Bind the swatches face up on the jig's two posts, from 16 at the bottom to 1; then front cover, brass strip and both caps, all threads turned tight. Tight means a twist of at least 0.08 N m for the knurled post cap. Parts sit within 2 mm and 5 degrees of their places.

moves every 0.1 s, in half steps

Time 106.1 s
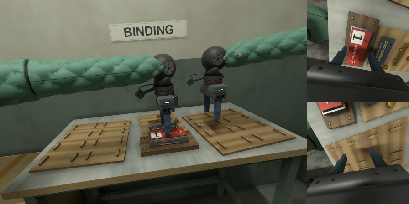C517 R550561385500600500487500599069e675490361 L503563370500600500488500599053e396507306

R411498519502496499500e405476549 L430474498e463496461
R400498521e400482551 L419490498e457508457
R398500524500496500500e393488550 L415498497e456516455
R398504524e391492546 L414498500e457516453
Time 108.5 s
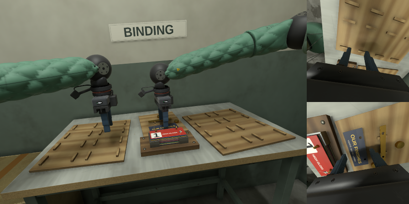C517 R504572397500600500481500598069e626487381 L452561371500600500488500599040e371510274

hold
R501510497
R501522497
R501530497
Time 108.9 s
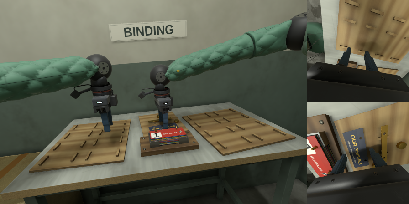C517 R504574397500600500481500598069e626488381 L452560371500600500488500599040e371510274

R501526497
R501518497501498502500
R501508497
hold
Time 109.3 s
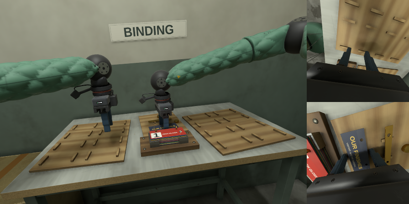C517 R504579397500600500480500598069e626491382 L452560371500600500488500599040e371510274

hold
R500496500500500500481
hold
hold
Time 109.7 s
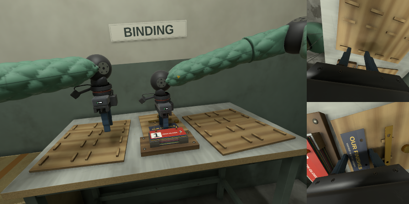C517 R504579397500600500480500598064e626491382 L452560371500600500488500599040e371510274

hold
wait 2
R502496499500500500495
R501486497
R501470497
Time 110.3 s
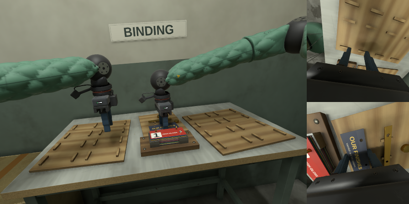C517 R504578397500600500480500598055e626490382 L452560371500600500488500599040e371510274

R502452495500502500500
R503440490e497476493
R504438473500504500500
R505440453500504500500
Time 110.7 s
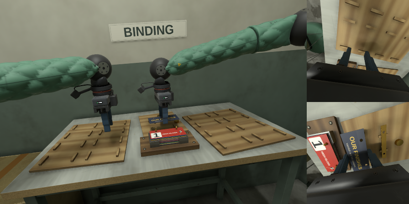C517 R504566393500600500482500598056e627484379 L452560371500600500488500599040e371510274

R506462435500504500500
R508480423500504500500
R509496421499504498500e495490498
R507500426499504498500e491492499
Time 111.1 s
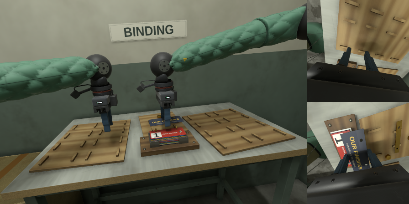C517 R506563377500600500485500599055e629480377 L452560371500600500488500599040e371510274

R505502442500506500500e489496500
R504504457e493504503
R503502475498502501500e495504504
R503500486e493506505
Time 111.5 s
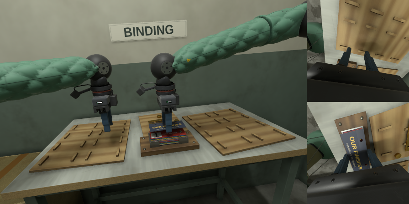C517 R506564370500600500488500599055e629478377 L452560371500600500488500599040e371510274

R502500495500502500500
hold
hold
hold
R502502499
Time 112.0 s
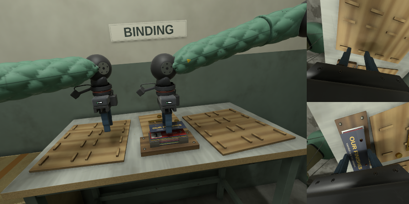C517 R506564369500600500489500599055e628478377 L452560371500600500488500599040e371510274

R504506499
R503510497
R501510497
R502510499
